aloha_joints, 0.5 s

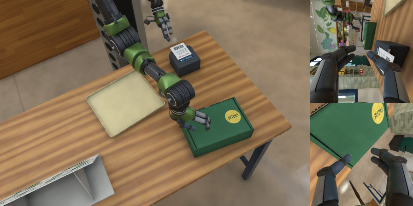R joints 9 27 73 -3 -104 -44, 683 -266 144, 47 33 -82, 68 46 58, 44, tips 0 -31 145, 12 30 146, -12 30 146. L joints -97 -41 120 -46 -67 82, 259 7 161, 87 -48 -9, -8 4 -100, 27, tips 0 22 146, 12 -21 147, -12 -21 147. Torso joints 698. Base. Camera 985 -679 1141, -43 32 -84, 71 70 -10
[-1.686, -0.717, 2.097, -0.797, -1.163, 1.436, 0.21, 0.000, 0.022, 0.146, 0.012, -0.021, 0.147, -0.012, -0.021, 0.147, 0.156, 0.477, 1.273, -0.057, -1.811, -0.768, 0.35, 0.000, -0.031, 0.145, 0.012, 0.030, 0.146, -0.012, 0.030, 0.146, 0.698, 0.000, 0.000, 0.000]

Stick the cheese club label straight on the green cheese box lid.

[-1.685, -0.717, 2.098, -0.796, -1.163, 1.436, 0.21, 0.000, 0.022, 0.146, 0.012, -0.021, 0.147, -0.012, -0.022, 0.147, 0.275, 0.483, 1.264, -0.062, -1.809, -0.797, 0.35, 0.000, -0.032, 0.145, 0.012, 0.030, 0.147, -0.012, 0.030, 0.146, 0.698, -0.014, 0.009, 0.074]
